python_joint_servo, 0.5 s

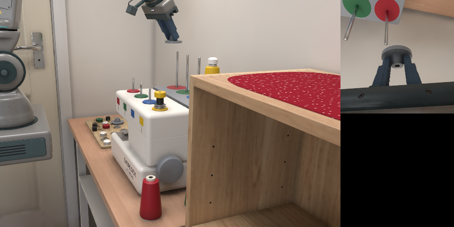R joints -5 4 -19 107 26 43 134, 566 -62 1096, 52 15 -84, -29 96 -1, 23. Torso joints 449. Camera 114 -1116 1160, 38 88 -27, 92 -39 2
arm.servo_j([-0.081, 0.071, -0.338, 1.875, 0.447, 0.748, 2.335])
arm.gripper.move(0.023)
torso.move(0.449)

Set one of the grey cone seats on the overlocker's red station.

arm.servo_j([-0.071, 0.098, -0.352, 1.877, 0.435, 0.702, 2.398])
arm.gripper.move(0.000)
